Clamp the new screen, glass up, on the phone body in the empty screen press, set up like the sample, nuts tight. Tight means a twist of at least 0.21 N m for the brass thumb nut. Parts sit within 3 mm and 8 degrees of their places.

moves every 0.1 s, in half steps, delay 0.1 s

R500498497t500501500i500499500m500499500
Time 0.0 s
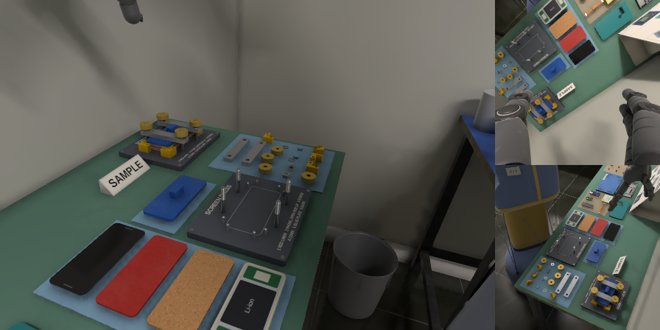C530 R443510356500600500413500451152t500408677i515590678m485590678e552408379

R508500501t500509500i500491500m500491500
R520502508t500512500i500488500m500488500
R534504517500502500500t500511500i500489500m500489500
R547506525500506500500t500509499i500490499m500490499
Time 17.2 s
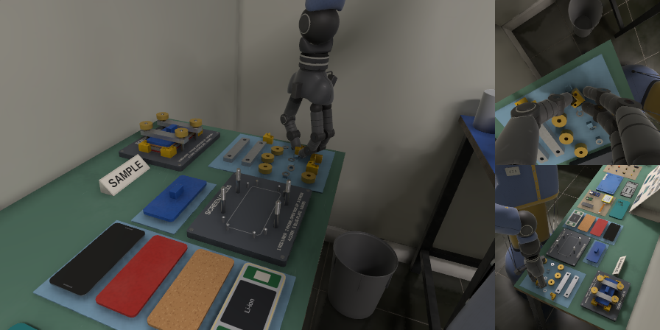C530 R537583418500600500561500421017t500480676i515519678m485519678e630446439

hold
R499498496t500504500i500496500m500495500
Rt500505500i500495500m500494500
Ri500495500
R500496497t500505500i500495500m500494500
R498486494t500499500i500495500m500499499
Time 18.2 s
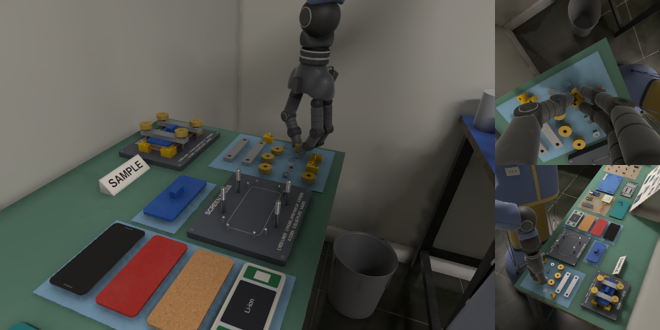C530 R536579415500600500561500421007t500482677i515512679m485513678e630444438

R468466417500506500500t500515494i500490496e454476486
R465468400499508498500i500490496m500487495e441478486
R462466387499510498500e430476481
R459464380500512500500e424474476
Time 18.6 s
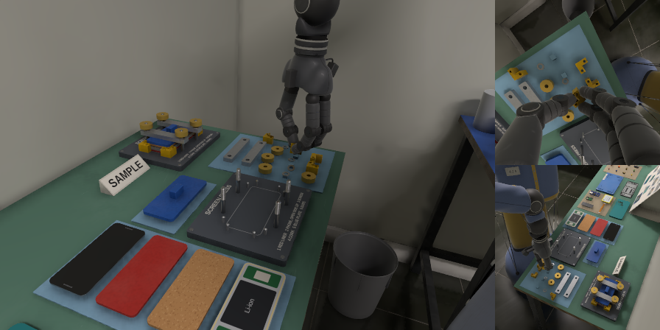C530 R530572395500600500557500418003t500486676i515512678m485512678e616436433

R456462376498512501500e420476471
R455462375497510500500e415476467
R456464376497510500500e413478464
R456468379497512500500e412480459
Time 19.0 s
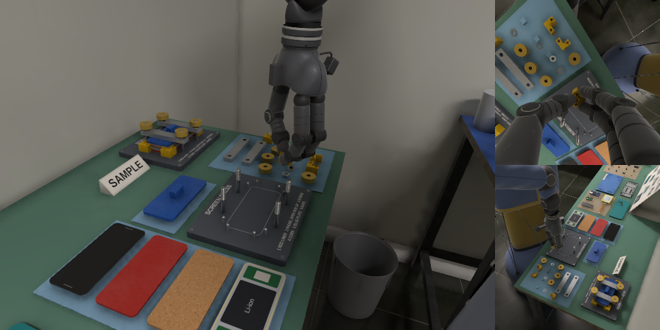C530 R520564370500600500550500413003t500486676i515512678m485512678e596430425

R458476383498510501500
R465506400500508500500
R473540421499508498500
R484560453
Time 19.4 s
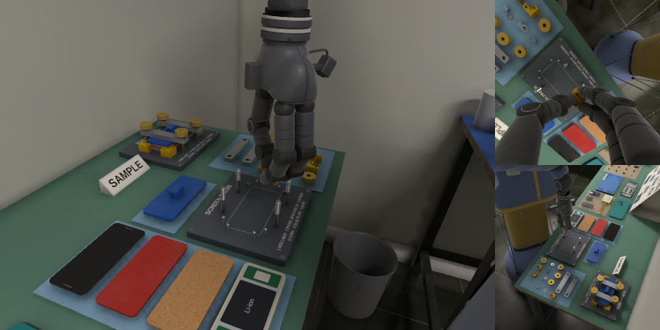C530 R512563347500600501543501410003t500486676i515512678m485512678e576430417

R492562479498502501500e460546506
R497550492e478536511
R500536493e485530510
R500516497e496518508
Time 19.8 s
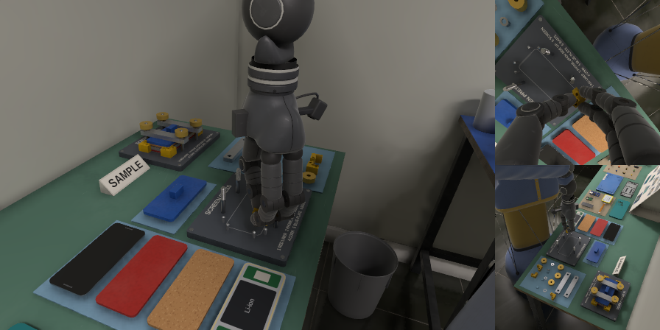C530 R511575343500600500542500409003t500486676i515512678m485512678e568438417

Re502508506
R499498498
hold
hold
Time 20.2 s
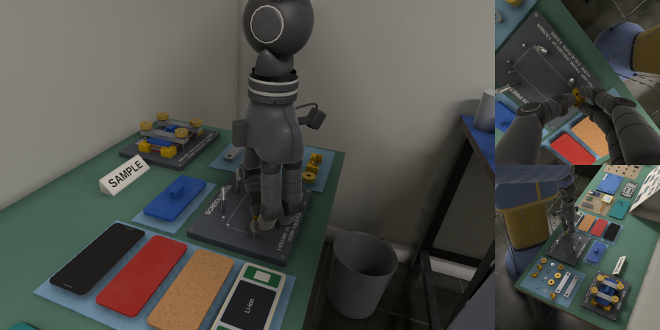C530 R510576343500600500542500409003t500486676i515512678m485512678e568438417

hold
R499498498497500500500
R499500498493498500500
R498502501491498501500
